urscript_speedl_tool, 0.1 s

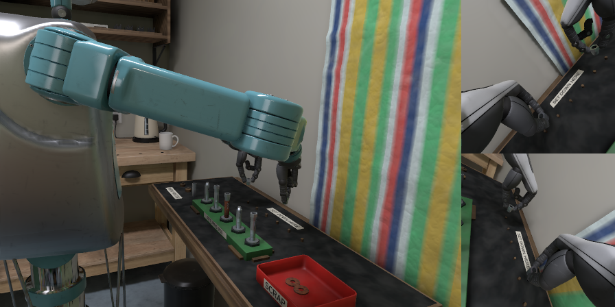R 161 302 890, 0 100 0, 44 0 90, 4, tips 15 32 124, 16 58 126, 6 44 69. L 69 306 1058, 1 100 0, -96 0 -27, 3, tips 15 -33 124, 16 -59 126, 7 -43 69. Base. Camera 422, 1 21 98, 100 -4 0

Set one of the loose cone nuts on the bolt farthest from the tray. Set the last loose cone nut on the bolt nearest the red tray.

speedl(in_tool([0.058, -0.043, -0.052, -0.01, -0.03, -1.28]), a=5) # right
rq_move(255) # right
set_thumb([0.000, 0.000, 0.000]) # right
set_index([0.000, 0.000, 0.000]) # right
set_middle([0.000, 0.000, -0.009]) # right
speedl(in_tool([-0.081, 0.194, -0.061, 0.03, 0.01, -1.22]), a=5) # left
rq_move(255) # left
set_thumb([0.000, 0.000, 0.000]) # left
set_index([0.000, 0.000, 0.000]) # left
set_middle([0.000, -0.001, -0.014]) # left
set_base([0.000, 0.000, 0.00])
